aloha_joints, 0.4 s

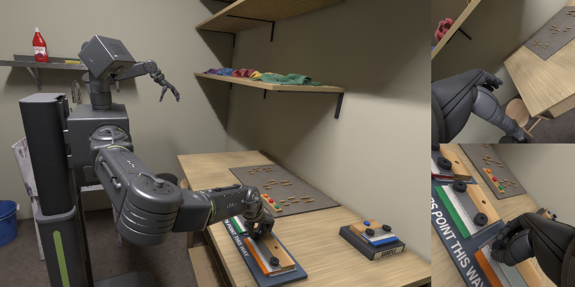R joints 90 83 -108 110 72 -37 19, 486 -363 55, 0 0 -100, 96 28 0, 18, tips 15 22 104, 20 52 105, 5 53 105, -9 36 48, -18 35 44. L joints 39 119 -16 109 115 -69 10, 378 449 372, 0 0 -100, -100 0 0, 81, tips 13 10 103, 18 -89 104, 3 -90 105, -11 -90 102, -24 -88 86. Torso joints 668. Base. Camera 95 -868 559, 39 87 -31, 92 -39 6
[0.674, 2.075, -0.272, 1.901, 2.002, -1.210, 0.173, 1.00, 0.013, 0.010, 0.103, 0.018, -0.089, 0.104, 0.003, -0.090, 0.105, -0.011, -0.090, 0.102, -0.024, -0.088, 0.086, 1.566, 1.441, -1.878, 1.923, 1.251, -0.650, 0.336, 0.22, 0.015, 0.022, 0.104, 0.020, 0.052, 0.105, 0.005, 0.053, 0.105, -0.009, 0.036, 0.048, -0.018, 0.035, 0.044, 0.668, 0.000, 0.000, 0.000]

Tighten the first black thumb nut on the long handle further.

[0.674, 2.075, -0.271, 1.901, 2.002, -1.211, 0.173, 1.00, 0.013, 0.010, 0.103, 0.018, -0.089, 0.104, 0.003, -0.090, 0.105, -0.011, -0.090, 0.102, -0.024, -0.088, 0.086, 1.566, 1.440, -1.877, 1.922, 1.254, -0.652, 0.334, 0.32, 0.015, 0.018, 0.105, 0.020, 0.056, 0.105, 0.005, 0.058, 0.106, -0.009, 0.036, 0.048, -0.018, 0.035, 0.043, 0.668, 0.000, 0.000, 0.000]
